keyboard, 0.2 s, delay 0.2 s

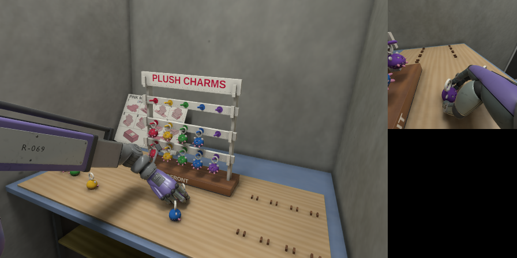R -24 484 741, 53 77 37, 58 0 -81, 33, tips 15 23 122, 24 72 123, 6 72 123, -8 32 79, -18 32 71. Base. Camera 515, 1 30 95, 100 -4 0

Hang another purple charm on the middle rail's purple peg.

> x17 thumb 1 8 -2 index -1 -2 0 middle 0 -4 -1 ring 0 0 -2 little 2 -1 -3
